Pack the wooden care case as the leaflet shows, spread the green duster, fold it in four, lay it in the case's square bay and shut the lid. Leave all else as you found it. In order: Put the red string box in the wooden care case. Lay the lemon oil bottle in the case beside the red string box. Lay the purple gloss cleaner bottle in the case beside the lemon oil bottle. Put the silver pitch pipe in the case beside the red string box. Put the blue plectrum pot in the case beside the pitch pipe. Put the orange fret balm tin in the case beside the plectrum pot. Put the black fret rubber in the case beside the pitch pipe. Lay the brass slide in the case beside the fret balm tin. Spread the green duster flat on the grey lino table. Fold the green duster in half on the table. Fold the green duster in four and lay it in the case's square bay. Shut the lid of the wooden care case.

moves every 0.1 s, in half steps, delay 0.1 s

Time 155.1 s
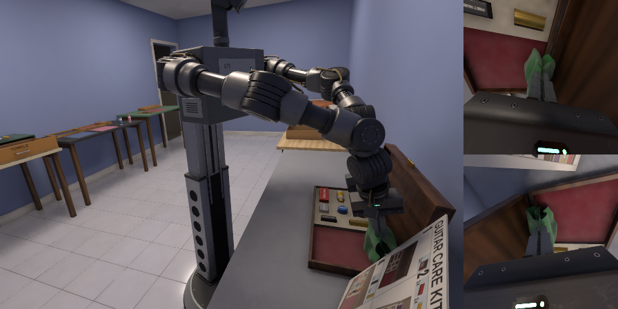C518 R592609386526596506409523533003e520513394 L601609410516596479591477467004e595514479

R438558522508500518500 L436556524506500518500
R440558522506500518500e494524504 L440558522506500518500
R442558520506502518500e496526508 L442558520506500516500
R444554520504502516500e496526506 L446554520504500516500
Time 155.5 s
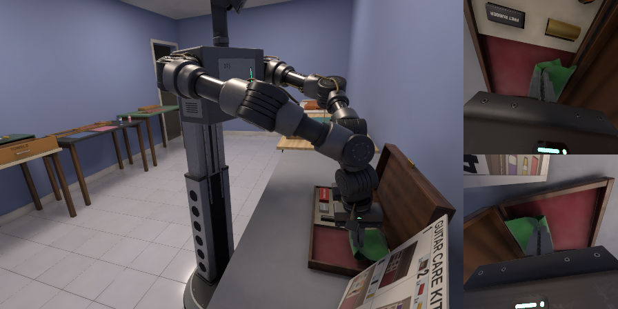C518 R581620390515598510407511534003e518518394 L590620414505598483593489466004e592522479

R448546518506500514500 L448548518504500514500
R456536516504500512500 L456536516504500512500
R464526512504500510500 L464526514504500508500
R474518510 L474516510502500506500
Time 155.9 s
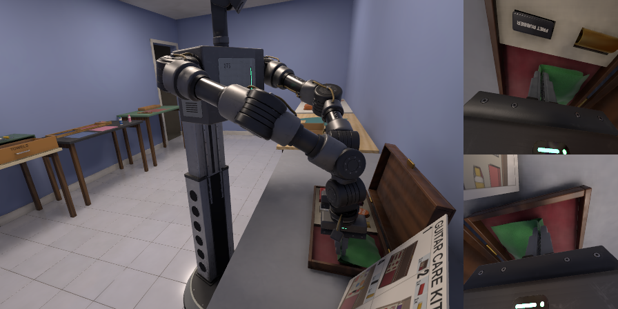C518 R572628393507599513406502535003e517523394 L581628417497599485594498466004e589528480

R482510506502500504522 L482510506502500504521
R486504504 L488504504
R488504504 L490502504
R488502504 L490502506
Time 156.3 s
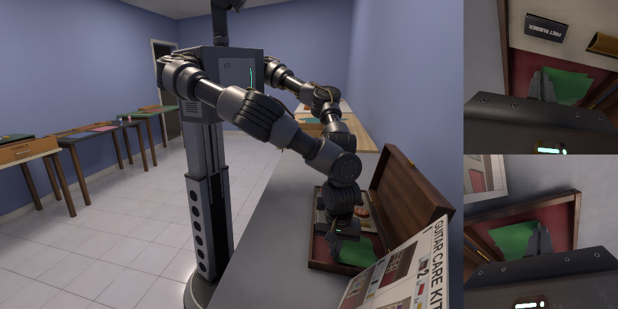C518 R569629394506599514406501535004e515523393 L578629418495599486594500466004e589529480

R488502506 L488502506
R480502508 L482500506
R476500510 L476496508
R472496510 L472494510
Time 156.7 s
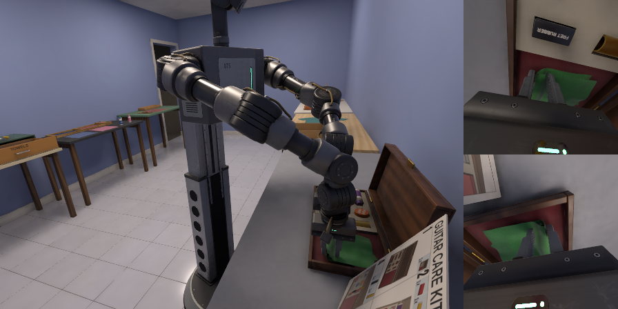C518 R566629396505599514406500535025e512523390 L575629419495599486594500466025e589529480

R472492510 L472492510e508490502
R482482506 L482484506
R492472502 L494474502
R502452500 L500454500
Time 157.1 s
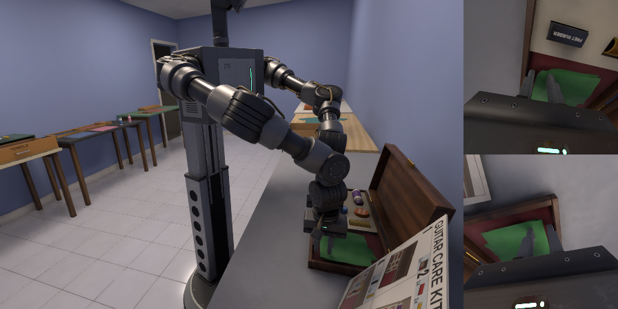C518 R562626397506599514406500535025e509520386 L571626421495599486594500466025e591527480

R502436500 L504436500
R508422498e498442482 L508422500
R508422498 L510420496
R510436498 L510436496
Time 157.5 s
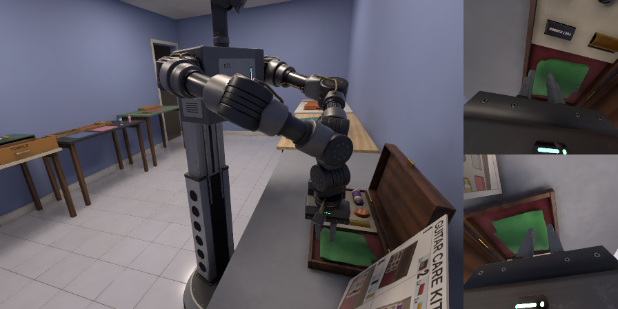C518 R563613396506599514406501535025e507510383 L572613420495599486594500466025e596518481

R508456498 L508456496
R506478498 L504478500
L502490498
hold
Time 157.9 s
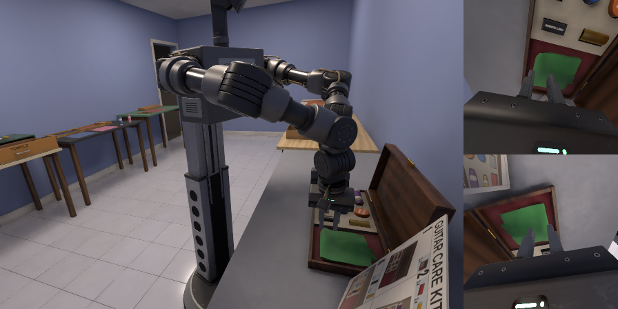C518 R564607396505599514406500535025e507507382 L573607420495599486594500466025e598514481

hold
hold
L502498520
R502500500498500500475 L504496542
R516504500494500496500 L509494578502500500500e554492546
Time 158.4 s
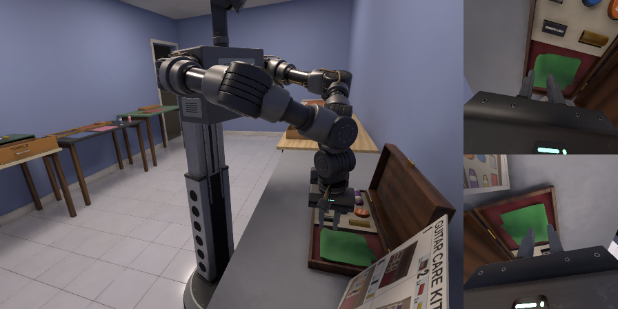C518 R564607396505599514406500535025e508507382 L573606423495599486594500466025e601514484

R534510498490502490500 L509490604504502498500
R558520494484502480500 L511488626506502498500
R576526489478504474500 L511488632508500498500
R590530487472502468500 L513488638508500498500
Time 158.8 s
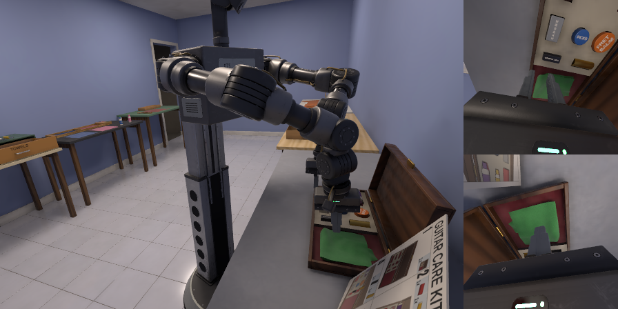C518 R574610395516599504407514535000e511510385 L575604445497599490594500465025e613513496

R592532487472502468500 L513488638508500498500e555490576
R584536489476502474500 L513488638508500498500e551488576
R572542491484502480500 L511488636508500498500e543474566
R558548492490500488500 L511490636508500498500e540466564
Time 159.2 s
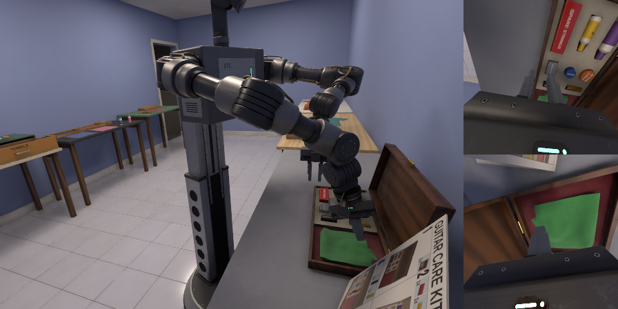C518 R590617392532594489412534533000e517518392 L578602472498600494594499466025e623510510

R548552494 L511488636508500498500e539470568
R536550496 L511488632508500500500e533486576
R528546498 L511490622508500498500e529494570
R516538498 L509492598e518496556
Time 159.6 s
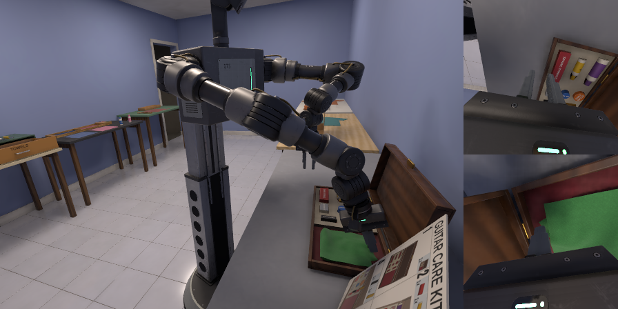C518 R598627391534593487412536532000e523527403 L580600497500600498594500466025e630507524

R508530498 L505494566
R502520496 L502496532
R500512498 L500500510502500500500
R498506500
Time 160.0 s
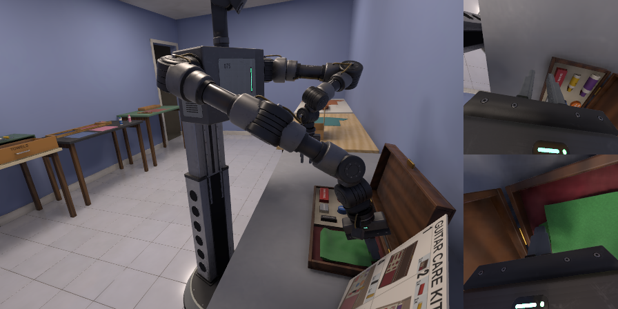C518 R599631391535593487413537532000e524531408 L581599506500600499594500466025e631506530

L500502500502500500500
L500500500
hold
hold
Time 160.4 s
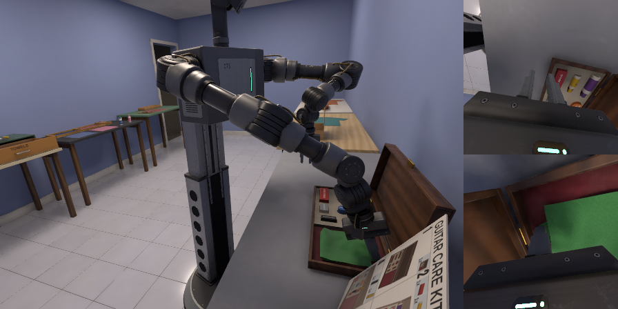C518 R599631391535593487413537532000e524531408 L581599506500600500594500466025e631506529

hold
R498506494
R496506490
R492504482
R490504474
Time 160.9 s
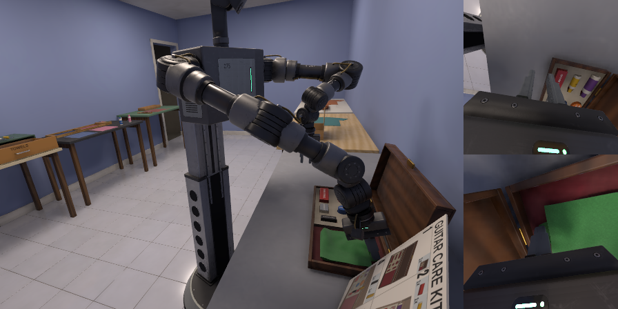C518 R599631390535593487413537532000e524531407 L581599507500600500594500466025e631506529

R488504470
R488504470
R488502472
R488496478
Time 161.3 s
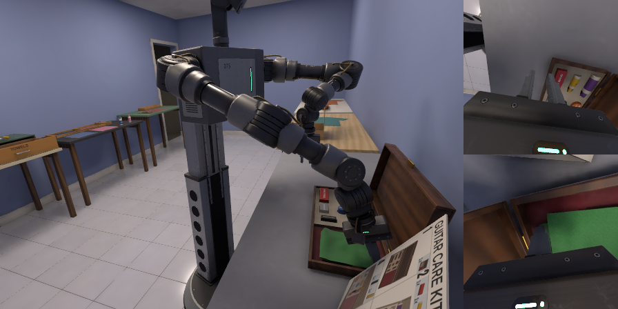C518 R597631386535593488413537532000e523531405 L581599506500600500594500466025e631506529

R488480486
R486462496
R482440508
R476428516e474432440
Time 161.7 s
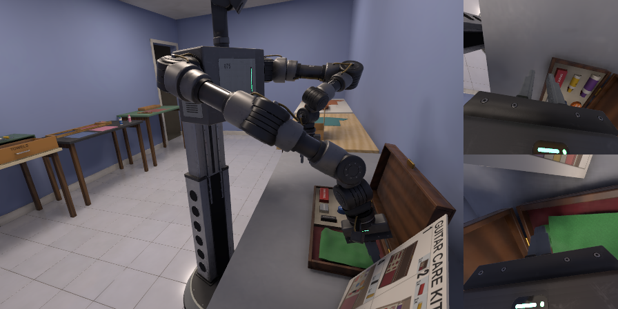C518 R594625384535593487413537532000e519525397 L581599506500600500594500466025e631506529

R478432516e478438452
R482450512e484454468
R490472508
hold
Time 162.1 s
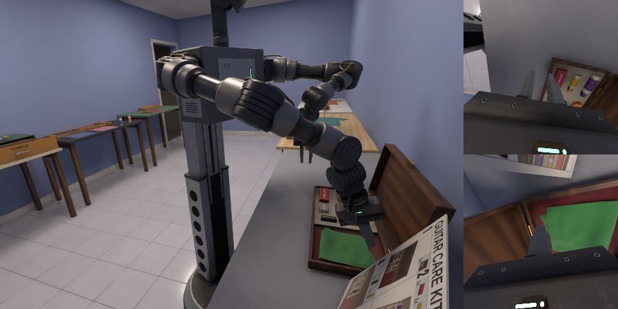C518 R591614387535593487413537532000e515515390 L581599506500600500594500466025e631506529

hold
hold
hold
R496488514496490504540
R492474530490480508540
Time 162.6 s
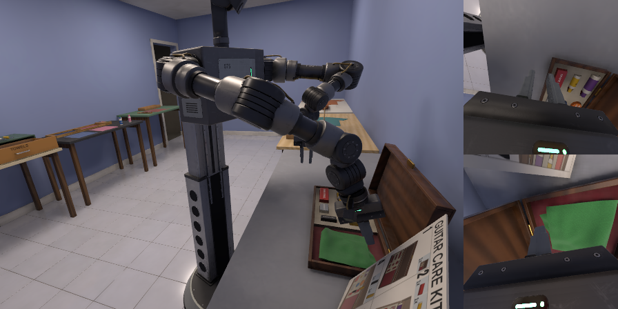C518 R591614387534593487413537532000e516515390 L581599506500600500594500466025e631506529

R488452556480462514540 L500500500
R485436574472448518540
R495420584464438518540
R513414586458434516540
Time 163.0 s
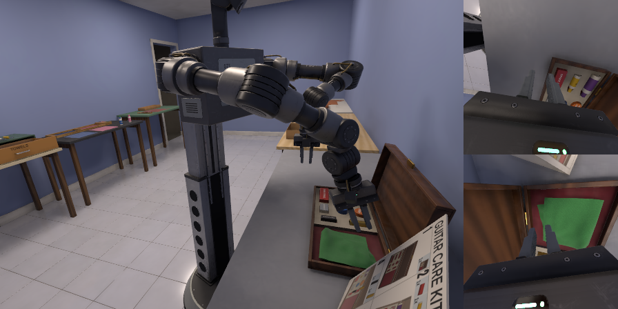C518 R589604398530594483405531501033e521502393 L581599506500600500594500466025e631506529

R537414580456434510529e565418576
R557412574456434506500e563422586
R572414563456436500500e549438578
R584418555456436494500e534462562
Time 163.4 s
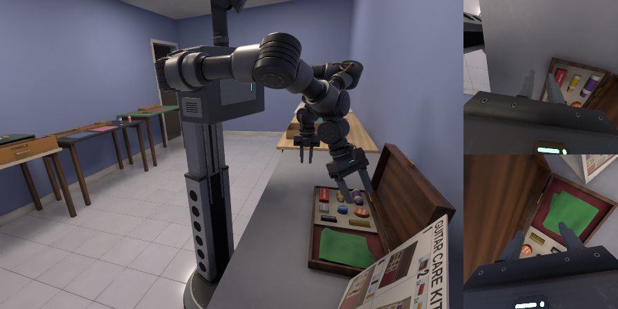C518 R596588413535589470414518453070e533488408 L581599506500600500594500466025e631507529

R596424543458438486500e522486540
R604434533462440482500e512500522
R606440523466444476500e506504508
R602446517470448474500e500506498
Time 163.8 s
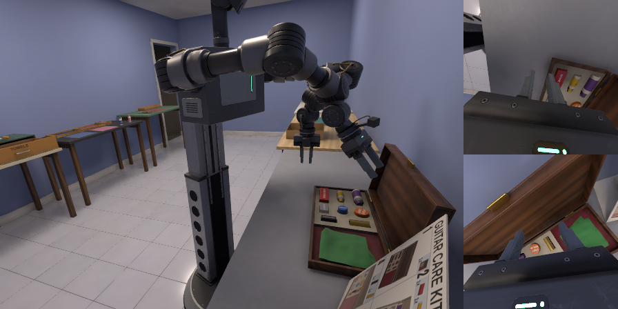C518 R615573422556576466442506419070e536486414 L581599506500600500594500466025e631506529

R580458513478458478500e494510488
R556470510486472484500e492510488
R528482504494486490500
hold
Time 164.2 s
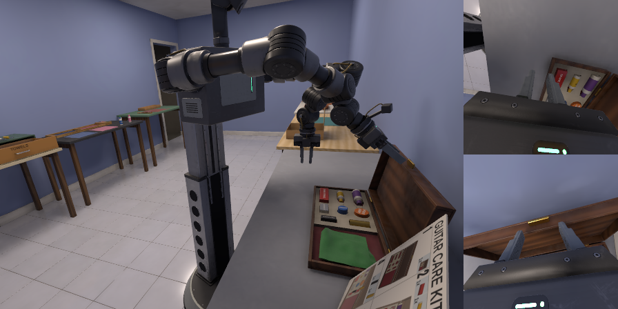C518 R630566424572563472464499407070e535488413 L581599506500600500594500466025e631506529

hold
hold
R508508496
R516514492e500528498
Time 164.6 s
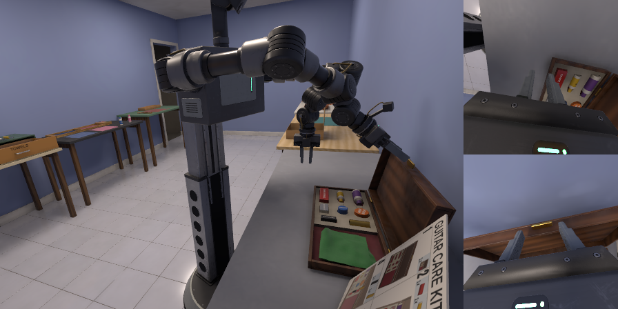C518 R630565424573562473465499406070e535488413 L581599506500600500594500466025e631506529

R524522488e502538502
R528526486e504542506
R524522490e508530510
R516514494e504520508
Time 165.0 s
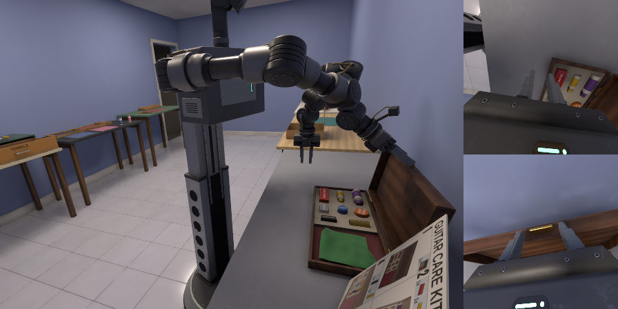C518 R635570422573562473465500406070e536495414 L581599506500600500594500466025e631506529

R508506498e504508504
Re502504502
hold
hold
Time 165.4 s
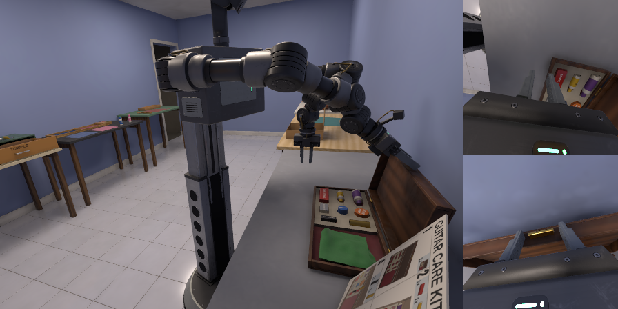C518 R637571421573562473465499406070e537497414 L581599506500600500594500466025e631507529

R500498500500500500494
hold
hold
R500498500500500500494
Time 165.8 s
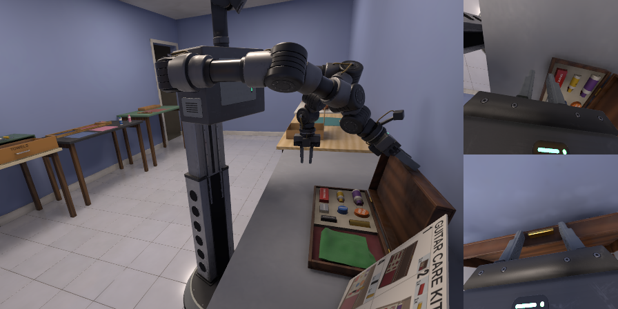C518 R637571421573562473465500406064e537496414 L581599506500600500594500466025e631506529

hold
R500500500500500500494
hold
R498500500500500500494
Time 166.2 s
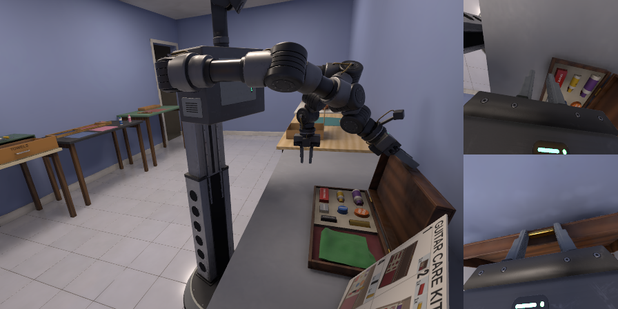C518 R637571421573562473465499406052e537496415 L581599506500600500594500466025e631506529

hold
R498500500502500500494
R494498502
R486496506
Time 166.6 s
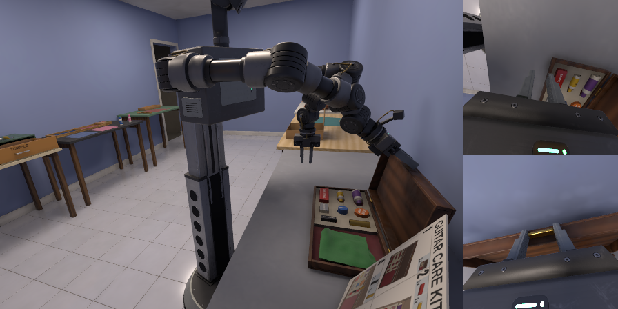C518 R637571421573562473465500406050e537496414 L581599506500600500594500466025e631506529

R466492512502500504500
R444490520504500510500
R424492529504498514500
R410496533506500516500e484468472
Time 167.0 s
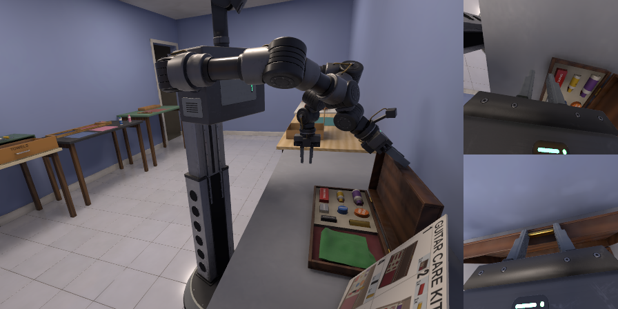C518 R627570425571566474465500406050e534492410 L581599506500600500594500466025e631506529

R404504535506500516500e482470476
R402512535506498516500
R404520535506500516500
R406528535506500518500
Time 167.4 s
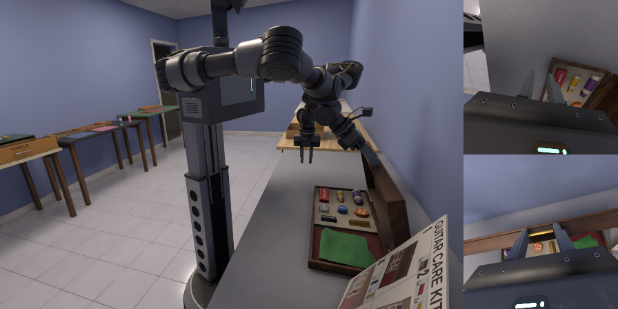C518 R609571431564573477466500406050e531488405 L581599506500600500594500466025e631506529

R408536535506500518500
R408546535506500518500
R412554533506500516500
R416560531506500516500e504526502
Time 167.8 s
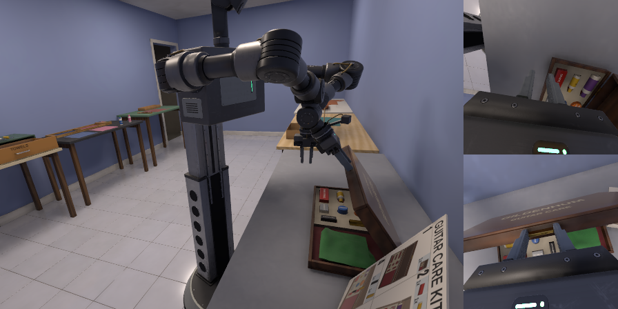C518 R592580438556580480466500406050e530492404 L581599506500600500594500466025e631506529

R424566529506500516500
R430572527506500518500
R434580525506500518500
R442584522506500516500
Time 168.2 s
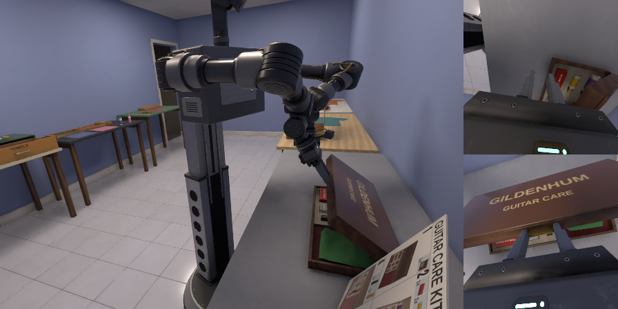C518 R578594443548586483466500406050e530500404 L581599506500600500594500466025e631506529

R448586518506500516500
R456584516506500516500
R466578512504500514500
R474570510504500512500e496546508
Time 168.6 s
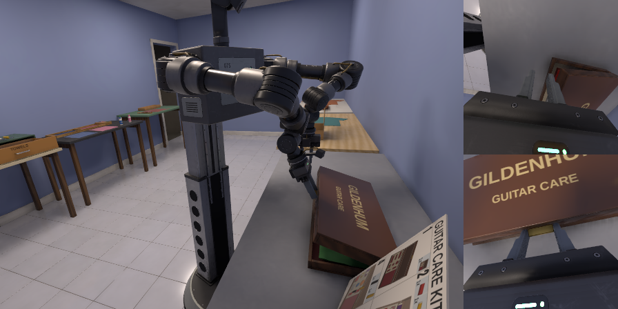C518 R570610446540591485466500406050e529513405 L581599506500600500594500466025e631506529

R480562508504500512500
R484550506504500510500
R490538504504500508500
R492528504502500506500
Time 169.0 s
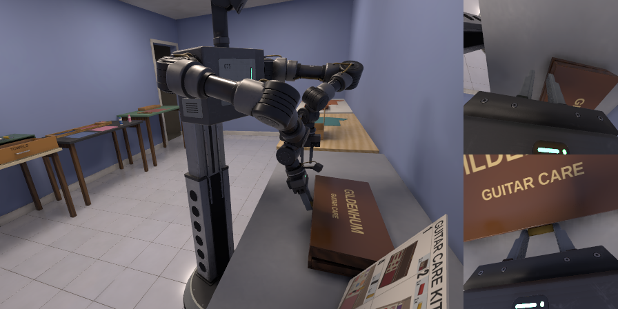C518 R567621447535593487466500406050e528520406 L581599506500600500594500466025e631506529

R494518504
hold
hold
R496500502
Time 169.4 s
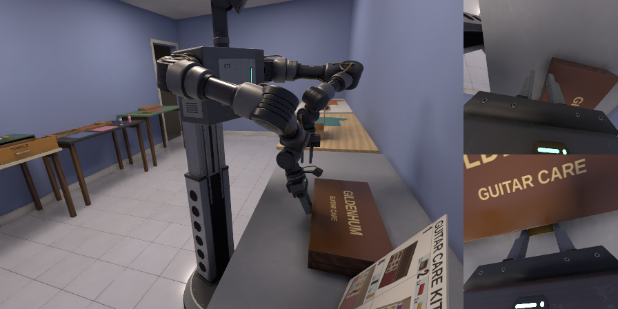C518 R567623447534593488466500406050e528521407 L581599506500600500594500466025e631506529

hold
R496500502502500502520
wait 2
R498498500500500502500
hold
